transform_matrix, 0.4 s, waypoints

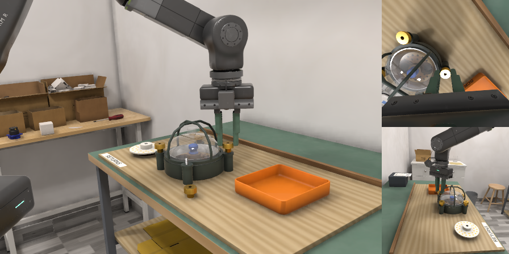R 628 136 81, 0 0 -100, 100 -5 0, 23. Camera 615 -608 298, -9 97 -24, 100 8 -5
matrix: 0.051 0.999 0.001 0.628 0.999 -0.051 0.003 0.136 0.003 0.001 -1.000 0.081; gripper: 0.023

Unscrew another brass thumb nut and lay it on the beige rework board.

matrix: -0.752 0.659 -0.003 0.629 0.659 0.752 0.001 0.135 0.003 -0.002 -1.000 0.081; gripper: 0.000
